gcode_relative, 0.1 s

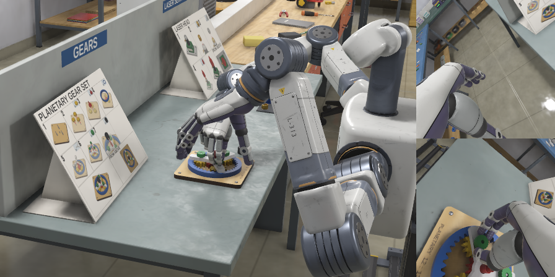R 469 -165 56, 0 0 -100, 14 99 0, 20, tips 15 29 125, 25 63 125, 6 63 125, -10 42 56, -22 42 51. L 322 457 339, 0 0 -100, -100 0 0, 96, tips 15 12 123, 21 -106 124, 4 -106 125, -13 -107 122, -28 -104 102. Camera 42 1581 828, 24 -90 -37, -96 -27 5

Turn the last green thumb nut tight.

T1 G91 G1 X0.0 Y-0.2 Z1.1 A-0.1 B-0.1 C11.2 S25.1
T1 M100 (thumb) -0.3 -0.9 0.1
T2 G91 G1 X0.1 Y-0.1 Z0.0
